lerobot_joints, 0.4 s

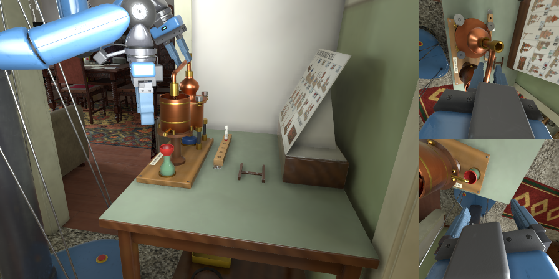R joints -14 -10 120 0 -110 -1, 357 -145 996, 0 0 -100, 26 -96 0, 94. L joints -25 -4 130 -14 -103 92, 442 108 1102, 44 6 -89, 86 -30 41, 26. Torso joints 844. Base. Camera 473 -802 1176, 6 93 -35, 100 -6 2
{"right_j1.pos": -14.4, "right_j2.pos": -10.0, "right_j3.pos": 120.2, "right_j4.pos": 0.0, "right_j5.pos": -110.0, "right_j6.pos": -0.8, "right_grip.pos": 100, "left_j1.pos": -24.8, "left_j2.pos": -4.1, "left_j3.pos": 130.4, "left_j4.pos": -14.3, "left_j5.pos": -103.0, "left_j6.pos": 92.0, "left_grip.pos": 28, "t1.pos": 843.8, "forward.pos": 0.0, "left.pos": 0.0, "turn_left.pos": 0.0}

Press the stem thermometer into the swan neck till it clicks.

{"right_j1.pos": -14.4, "right_j2.pos": -9.8, "right_j3.pos": 120.0, "right_j4.pos": 0.0, "right_j5.pos": -110.0, "right_j6.pos": -0.8, "right_grip.pos": 100, "left_j1.pos": -18.6, "left_j2.pos": 2.4, "left_j3.pos": 132.5, "left_j4.pos": -8.8, "left_j5.pos": -107.2, "left_j6.pos": 62.8, "left_grip.pos": 28, "t1.pos": 843.8, "forward.pos": 0.0, "left.pos": 0.0, "turn_left.pos": 0.0}
